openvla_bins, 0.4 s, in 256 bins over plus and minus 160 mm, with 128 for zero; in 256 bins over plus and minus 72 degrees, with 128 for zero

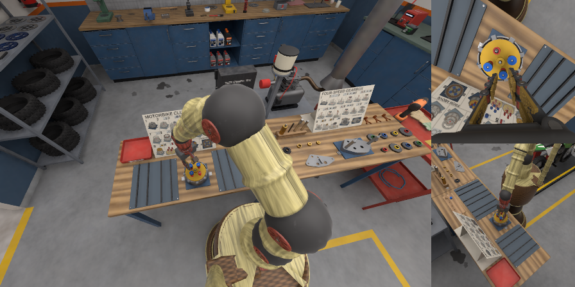R -145 114 883, -1 55 83, -73 57 -38, 27. Base. Camera 925, 0 -56 -83

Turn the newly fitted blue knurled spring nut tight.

128 128 127 128 77 52 53 128 128 128
